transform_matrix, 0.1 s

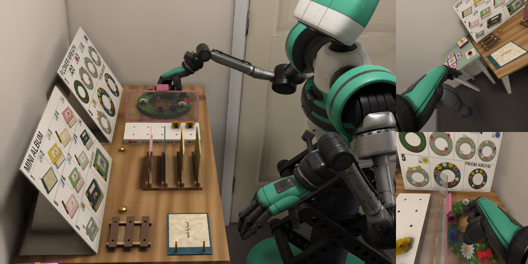R 524 -401 58, 20 39 -90, 87 -49 -1, 30, tips 12 17 124, 15 79 126, 6 44 74, -10 40 66, -22 39 60. L 360 473 205, 0 0 -100, -100 0 0, 96, tips 15 12 123, 21 -106 124, 4 -106 125, -13 -107 122, -28 -104 102. Base. Camera 631 1262 924, -12 -85 -52, -99 12 3
right matrix: 0.442 0.874 0.203 0.524 0.781 -0.486 0.392 -0.401 0.441 -0.014 -0.897 0.058; gripper: 0.030; thumb: 0.012 0.017 0.124; index: 0.015 0.079 0.126; middle: 0.006 0.044 0.074; ring: -0.010 0.040 0.066; little: -0.022 0.039 0.060
left matrix: -0.001 -1.000 0.000 0.360 -1.000 0.001 -0.001 0.473 0.001 0.000 -1.000 0.205; gripper: 0.096; thumb: 0.015 0.012 0.123; index: 0.021 -0.106 0.124; middle: 0.004 -0.106 0.125; ring: -0.013 -0.107 0.122; little: -0.028 -0.104 0.102
base: 0.000 0.000 0.000

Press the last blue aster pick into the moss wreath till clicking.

right matrix: 0.341 0.923 0.179 0.522 0.842 -0.384 0.378 -0.401 0.418 0.022 -0.908 0.104; gripper: 0.033; thumb: 0.011 0.014 0.124; index: 0.015 0.081 0.126; middle: 0.006 0.043 0.074; little: -0.021 0.039 0.060
left matrix: -0.001 -1.000 0.000 0.360 -1.000 0.001 -0.001 0.473 0.001 0.000 -1.000 0.206
base: 0.000 0.000 -0.001
